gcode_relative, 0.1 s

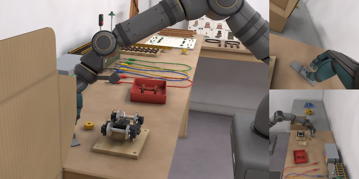R 595 182 45, 0 0 -100, 72 69 0, 17, tips 12 24 105, 18 54 106, 4 54 105. Base. Camera 274 865 404, 21 -92 -34, -97 -23 5

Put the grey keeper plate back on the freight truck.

G91 G1 X0.1 Y0.2 Z-1.2 A0.0 B0.0 C0.0 S30.9
M100 (thumb) 0.0 -4.1 0.4
M100 (index) 0.0 4.1 0.4
M100 (middle) 0.0 4.1 0.0
